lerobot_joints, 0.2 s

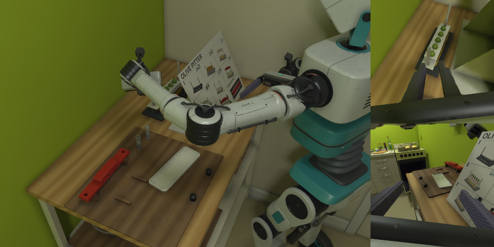R joints 6 1 -29 122 74 -78 142, 275 145 156, -17 97 -16, 97 13 -21, 128. L joints 121 87 -120 83 -52 64 -43, 513 463 180, 50 -49 -71, -57 -81 16, 29. Torso joints 379. Base. Camera -406 949 885, 63 -44 -64, -56 -83 2
{"right_j1.pos": 6.2, "right_j2.pos": 1.1, "right_j3.pos": -28.9, "right_j4.pos": 121.5, "right_j5.pos": 74.2, "right_j6.pos": -78.3, "right_j7.pos": 142.4, "right_grip.pos": 100, "left_j1.pos": 121.5, "left_j2.pos": 86.6, "left_j3.pos": -119.9, "left_j4.pos": 83.0, "left_j5.pos": -52.2, "left_j6.pos": 63.5, "left_j7.pos": -43.5, "left_grip.pos": 22, "t1.pos": 378.8, "forward.pos": 0.0, "left.pos": 0.0, "turn_left.pos": 0.0}

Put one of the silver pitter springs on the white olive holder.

{"right_j1.pos": 6.1, "right_j2.pos": 1.1, "right_j3.pos": -28.9, "right_j4.pos": 121.6, "right_j5.pos": 74.1, "right_j6.pos": -78.3, "right_j7.pos": 142.5, "right_grip.pos": 100, "left_j1.pos": 123.2, "left_j2.pos": 90.4, "left_j3.pos": -118.5, "left_j4.pos": 90.7, "left_j5.pos": -69.5, "left_j6.pos": 65.9, "left_j7.pos": -24.5, "left_grip.pos": 22, "t1.pos": 378.8, "forward.pos": 0.1, "left.pos": 0.0, "turn_left.pos": 0.0}
